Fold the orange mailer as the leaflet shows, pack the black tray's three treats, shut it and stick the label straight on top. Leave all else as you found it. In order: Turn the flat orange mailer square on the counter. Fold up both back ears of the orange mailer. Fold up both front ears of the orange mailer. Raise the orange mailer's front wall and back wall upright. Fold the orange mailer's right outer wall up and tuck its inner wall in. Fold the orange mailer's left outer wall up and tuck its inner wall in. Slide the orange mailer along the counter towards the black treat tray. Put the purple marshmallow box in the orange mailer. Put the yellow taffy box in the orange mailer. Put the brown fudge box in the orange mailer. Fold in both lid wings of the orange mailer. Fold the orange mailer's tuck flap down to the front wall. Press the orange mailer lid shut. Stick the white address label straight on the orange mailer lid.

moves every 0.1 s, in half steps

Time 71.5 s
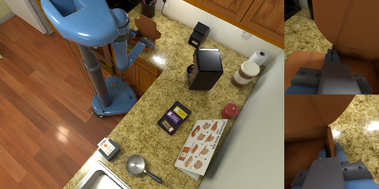C563 R529857568537579549579502438031e463812474 L492851608555547569578499438006e382811562

hold
hold
R508504500
R504502504
R504498504
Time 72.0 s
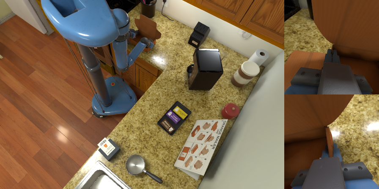C563 R530857568537579550579502438014e463812474 L492851608555547569578500438006e382811562

hold
hold
hold
R502500506
hold
R502510506
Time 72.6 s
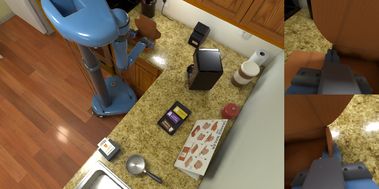C563 R530856568538579549579501438013e463812474 L492851608555547569578500438006e381811562

R502526506
R502534504
R500544504
R502546504
R500546504
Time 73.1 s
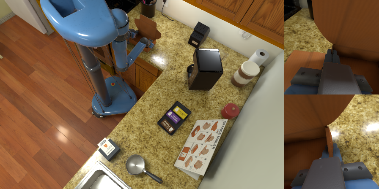C563 R530857568538578549578500438013e463812475 L492851608555547569578499438006e382811562

R500540504
R500532504
R500528504
hold
hold
L502516504502500500500
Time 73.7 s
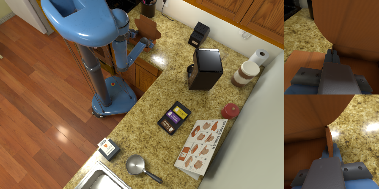C563 R530857568538578549578500438013e463812474 L492851608555547569578499438006e382811562

L500508498502502500514
L500506498
hold
hold
hold
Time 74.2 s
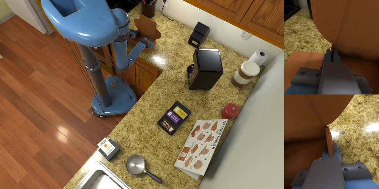C563 R530857568538578549579500439013e462812474 L492851608555547569578500437011e381811562

hold
L502504502498498502500
L495484492487498509500
L491460481477500519500
L487454479473500522500
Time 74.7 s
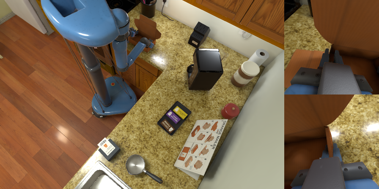C563 R530857568538578549579500439013e462812474 L490846605551557564578500438020e381810562

L485458483470500524493
L470472494470500526500
L454484505470500526487
L437496516472498526500
L431506522474498526495
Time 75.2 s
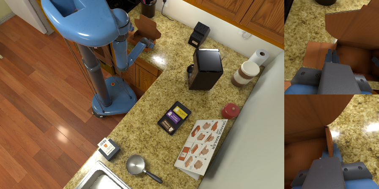C563 R530857568538578549579500439013e462812474 L481838603538579548578501438004e383811559

L432514528474500526500
L436520536476498527500
L441526544478498525500
L447532549481498523500
L451530549483498521500
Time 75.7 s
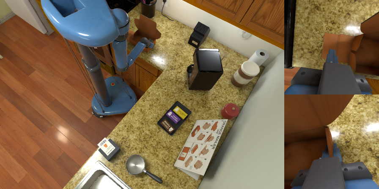C563 R530857568538578549579500439013e462812474 L461843612515595527578505438000e388811556

L455528543483498521500
L472518528489498513500
L489510513496498506500
hold
L504502504500500502500
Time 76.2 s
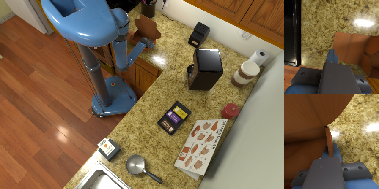C563 R530857568538578549579500439013e462812474 L453847618506598519578507438000e393812557

hold
hold
hold
L502502504
L499518512498500508500
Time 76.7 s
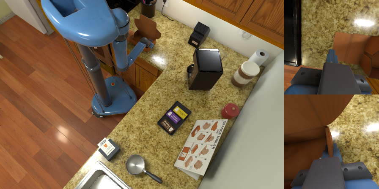C563 R530857568538578549579500439013e462812474 L453847619504598519578508438000e393812558

L496546526491502521500
L496560532488504527500
L500556528491504523500
L503546516493502516500
L507536508
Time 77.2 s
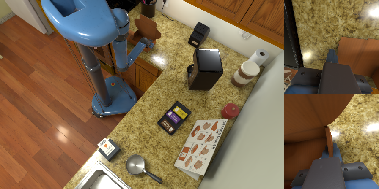C563 R530857568538578549579500439013e462812474 L452861624486598511574518435000e401812565

L512524501
L516512495
L518506493506502494500
L514504497515504487500
L510502501521506481500
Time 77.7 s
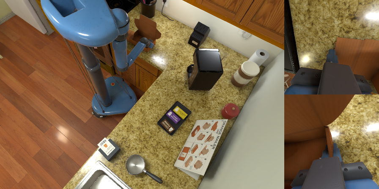C563 R530857568538578549579500438013e462812474 L454862623492598520574519435000e399812563

L508500502523506477500
L508498502525506478500
L508496502525506478500
L508494502515502479500
L506490500501496482500
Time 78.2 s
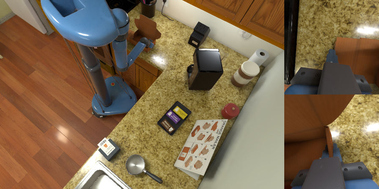C563 R530857568538578549579500438013e463812474 L455860623512592538576517437000e386811553

L506488498493492484500
L506490498489490485500
L508482496485490483500
L512466493481492477500
L519452487478494475500
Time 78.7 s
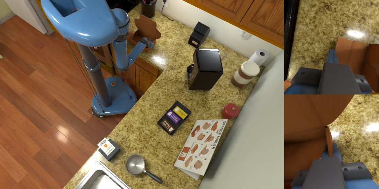C563 R530857568538578549579500439013e462812474 L456854622525593528582495443000e386810550

L529444480478500475500
L538442474480504473500
L544446469480506473500
L554460475482508473524
L564482494486508471500
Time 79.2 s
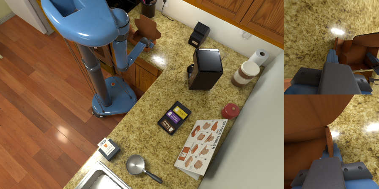C563 R530857568538578549579500438013e463812474 L467840615549587510574465443000e389811550

L556496505491504475540
L530500506497500488540
L512502505498500498540
L506504504500500500529
hold
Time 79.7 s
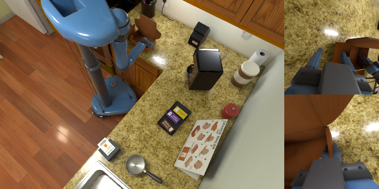C563 R530857568538578549578500438013e463812474 L472840615556582507570457443062e390811552

hold
L519508489496500494505
L546516469489498481500
L563522454490494473503
L563518454500488474500
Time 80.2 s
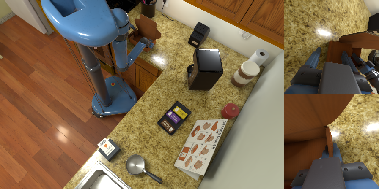C563 R530857568538578549578500438013e463812474 L481842608568573505564444448070e387811550

L553514457511488487496
L546512463522492505500
L536514474525496518494
L523518487525498522500
L512526497525498524495
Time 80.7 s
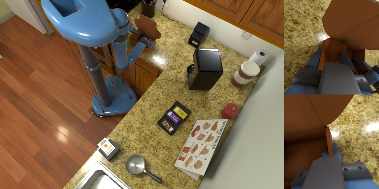C563 R530857568538578549578500438013e463812474 L490846600561576525572462442063e381810555

L508530498525500524500
L504532502523500523495
L500534506523500523500
L498536508523500523487
L493538512523498523500
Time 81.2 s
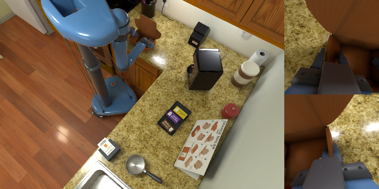C563 R530857568538578549578500438013e463812474 L489854601544579543577491437045e385811560

L491528513519498519485
L491514513
L493504512
L493504512500500502468
hold
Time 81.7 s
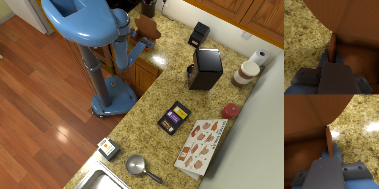C563 R530857568538578549578501438013e463812474 L488856602540578547577498437018e386811561

R502526500
hold
L504504504
L504502504
L504500504
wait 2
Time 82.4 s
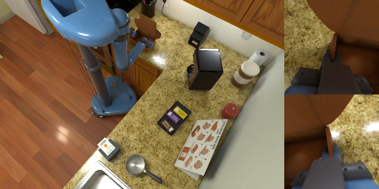C563 R530857568538578549578501438013e463812474 L487856603539579548578500437013e386811561

R500528496498502504500 L504518502
R500530492498504504500 L504534502
R500536492 L502542502
R501542492 L502548502
R500544494 L502550504
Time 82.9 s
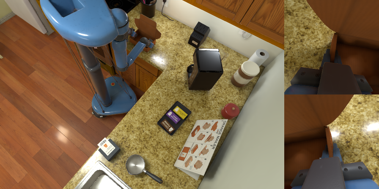C563 R530857568539578549578501437013e463812475 L487856603539578548578500437013e387811561

L502544504
R500536492 L502536504
R500528492 L502528502
hold
R500526492 L502526502
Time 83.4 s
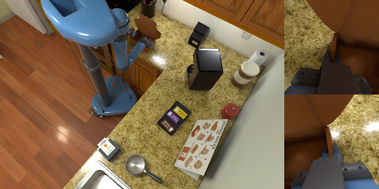C563 R530857568539578549578501437013e463812474 L487856603539578549578500437013e386812561

hold
hold
R500506492 L502506502
R500488492 L502488502
R502484496 L502484502
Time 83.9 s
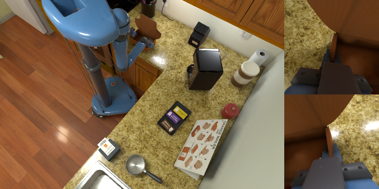C563 R530856568538579548577501436013e462813473 L488855603539579547577500436013e386812561

R500490496
R498496496
L496500502
B500500499
B501499494
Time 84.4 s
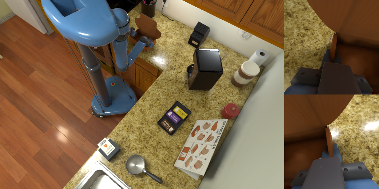C563 R530855567539579547577501436013e462812474 L488854603539579547577500436013e386811561

B501498485
B502496475
B503494465
B504493455
B504492447
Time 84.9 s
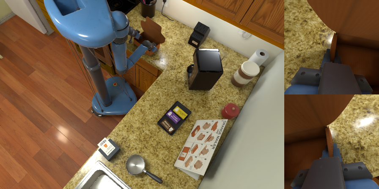C563 R539855551544579542568501427013e461812468 L502854591545579542568500427013e395811563

B504491440
B504490434
B504489428
B505489424
B505488423
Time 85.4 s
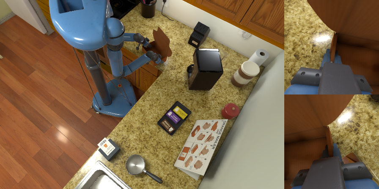C563 R552855513554579529546501411013e454812454 L527854562554579528546500411013e415811563

B505488422
B505488423
B505489425
B505489428
B505490433
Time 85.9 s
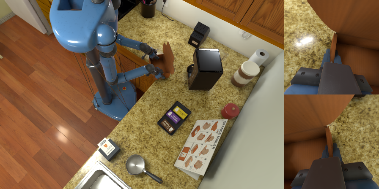C563 R553855470560579512519501402013e443812442 L543854524560579512519500402013e436811557

B504491439
B504492446
B503493455
B503495465
B502496474
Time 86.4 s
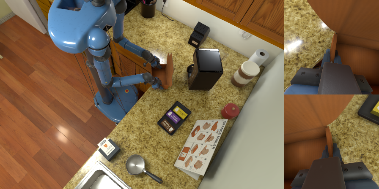C563 R548855445561579502501501400013e433812436 L548854499561579501501500400013e449811550

B501498484
hold
hold
hold
hold
